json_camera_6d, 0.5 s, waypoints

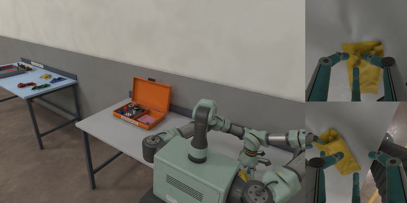R 490 396 1094, -1 90 44, -80 25 -54, 70, tips 0 -43 147, 37 21 147, -37 21 147. L 563 415 1253, 2 90 44, 51 37 -77, 40, tips 0 28 147, 24 -13 146, -24 -14 146. Base. Camera 966, 1 -90 -43
{"right": {"position": [0.490, 0.396, 1.094], "rotation": [0.597, 0.357, -0.719, -0.802, 0.250, -0.542], "gripper": 0.070, "thumb": [0.000, -0.043, 0.147], "index": [0.037, 0.021, 0.147], "middle": [-0.037, 0.021, 0.147]}, "left": {"position": [0.563, 0.415, 1.253], "rotation": [0.858, -0.244, 0.451, 0.513, 0.370, -0.775], "gripper": 0.040, "thumb": [0.000, 0.028, 0.147], "index": [0.024, -0.013, 0.146], "middle": [-0.024, -0.014, 0.146]}, "base": [0.000, 0.000, 0.000]}

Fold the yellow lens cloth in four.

{"right": {"position": [0.490, 0.396, 1.094], "rotation": [0.597, 0.356, -0.719, -0.802, 0.250, -0.542], "gripper": 0.070, "thumb": [0.000, -0.042, 0.147], "index": [0.037, 0.021, 0.147], "middle": [-0.037, 0.021, 0.147]}, "left": {"position": [0.562, 0.447, 1.267], "rotation": [0.859, -0.246, 0.450, 0.512, 0.372, -0.774], "gripper": 0.040, "thumb": [0.000, 0.028, 0.147], "index": [0.025, -0.014, 0.147], "middle": [-0.025, -0.014, 0.147]}, "base": [0.000, 0.000, 0.000]}
